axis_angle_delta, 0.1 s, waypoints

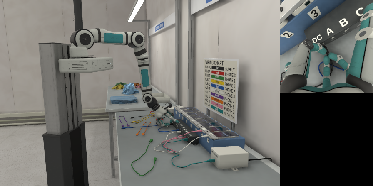R 517 365 871, 59 20 -78, -69 -38 -62, 12, tips 0 -13 133, 113 -37 129, 9 12 133, -7 12 133, -113 -37 129. Base. Camera 770 -1275 1366, -27 95 -16, 96 27 -3

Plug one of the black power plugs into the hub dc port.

position: 0.8 0.5 0.3; rotation: 0.36 -0.93 0.09 0.6; gripper: 0.0; thumb: 0.0 0.1 0.0; index: -0.1 0.0 0.0; middle: -0.9 -0.8 -0.9; ring: 0.8 -0.2 -0.4; little: 0.0 0.0 -0.1
base: 0.0 0.0 0.0
